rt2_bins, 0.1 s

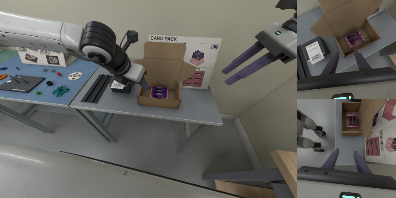R 515 -225 241, 3 38 -92, 100 -8 0, 57. L 467 124 170, 48 -15 -87, -28 -96 1, 57. Base. Camera 144 16 485, 62 13 -78, 20 -98 0

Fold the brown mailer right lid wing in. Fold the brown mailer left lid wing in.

0 136 133 127 123 128 131 149 139 140 129 127 128 106 154 128 128 128
